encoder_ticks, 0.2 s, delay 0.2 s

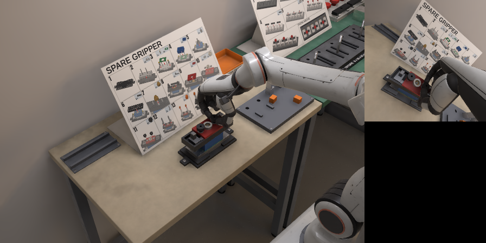R joints -1 -22 126 -11 44 -12, 507 29 92, 1 0 -100, 100 2 1, 9, tips 25 44 155, 26 85 156, 9 64 98, -14 60 88, -31 58 79. Torso joints 345. Base. Camera -169 690 942, 58 -46 -67, -65 -76 -4
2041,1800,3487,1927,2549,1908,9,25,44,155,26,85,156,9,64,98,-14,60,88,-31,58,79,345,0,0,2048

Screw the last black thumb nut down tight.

2039,1800,3486,1924,2550,1911,14,14,42,155,36,88,156,9,64,97,-14,60,89,-30,58,78,345,0,0,2048
